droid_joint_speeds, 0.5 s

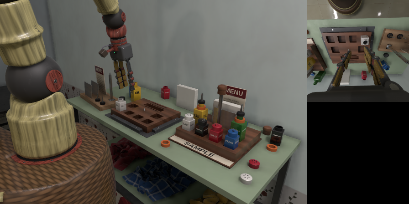R joints -12 -14 41 110 -7 34 29, 472 72 155, 18 -4 -98, 20 98 0, 46. Torso joints 218. Base. Camera -282 -547 460, 78 50 -37, 54 -84 1

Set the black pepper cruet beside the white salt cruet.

[0.50, 0.03, -0.16, -0.12, 0.18, 0.27, -0.69, 0.60, 0.000, 0.000, 0.000, 0.000]
